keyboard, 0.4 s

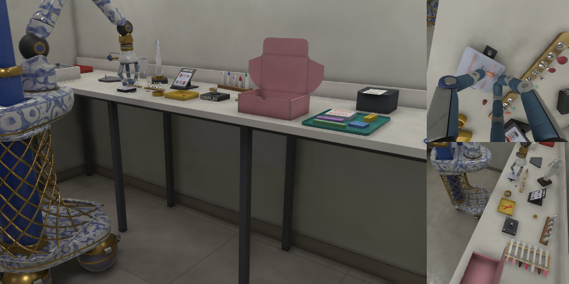R -406 312 1969, 3 100 3, 61 -4 79, 18, tips 0 -34 147, 7 4 147, -8 4 147. Base. Camera 1153, 0 30 95, 100 1 0

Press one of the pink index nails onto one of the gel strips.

> d9 w10 i7 e1 l6 x1
